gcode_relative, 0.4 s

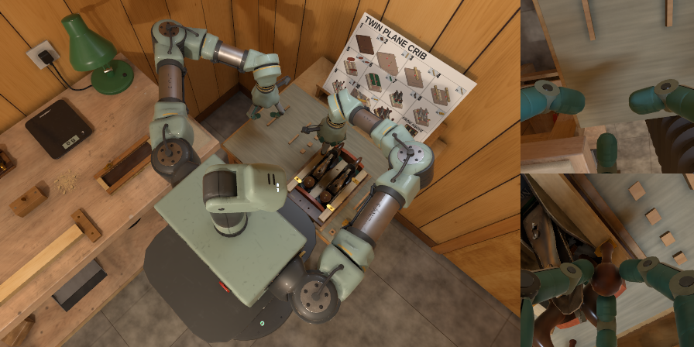R 499 55 121, 0 0 -100, 93 37 0, 26, tips 0 -22 146, 18 10 146, -19 10 146. L 427 287 150, 0 0 -100, 34 -94 0, 40, tips 0 28 133, 24 -14 132, -24 -14 133. Base. Camera -53 -159 1153, 28 27 -92, 70 -72 0

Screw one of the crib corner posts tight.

T1 G91 G1 X-0.7 Y-0.9 Z14.3 A0.0 B0.0 C0.0 S26.7
T1 M100 (index) 1.6 1.2 0.1
T1 M100 (middle) -0.5 1.1 0.1
T2 G91 G1 X0.0 Y0.0 Z0.0 A0.0 B0.0 C0.0 S39.9
